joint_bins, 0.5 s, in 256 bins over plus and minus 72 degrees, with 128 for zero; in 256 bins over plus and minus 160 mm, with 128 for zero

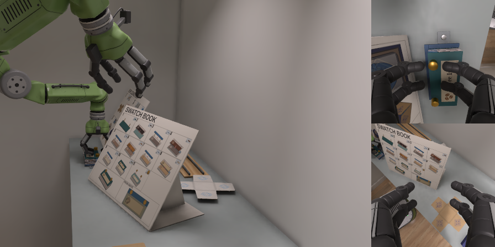R joints 19 -13 97 39 90 -137 82, 553 -199 400, 33 52 -79, 84 -54 0, 63, tips 18 -40 147, 18 40 147, -18 40 147, -18 -40 147. L joints 34 -15 49 54 34 -107 9, 399 410 35, 0 0 -100, -99 -15 0, 27, tips 19 21 131, 18 -22 131, -18 -21 130, -18 21 130. Torso joints 830. Base. Camera 604 -985 496, 10 97 -22, 99 -9 6

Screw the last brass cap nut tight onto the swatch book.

128 128 127 129 128 128 128 130 128 128 128 128 128 128 128 128 128 128 128 128 128 120 134 129 127 129 228 54 128 128 128 128 128 128 128 128 128 128 128 128 130 128 128 128
